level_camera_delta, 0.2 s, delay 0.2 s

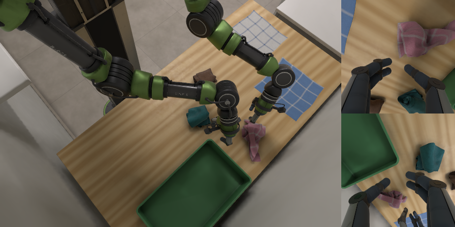R 202 812 202, 0 100 0, -39 0 92, 33, tips 0 -26 145, 12 24 146, -12 24 146. L 372 877 307, 0 100 0, -42 -1 -91, 26, tips 0 22 145, 12 -22 146, -12 -22 146. Base. Camera 1750, 1 94 33, 100 -1 0

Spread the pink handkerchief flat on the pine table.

R500500500500500500501t500500500i500500500m500500500 L509542500500517500501t500501500i500500500m500499500 B500500500
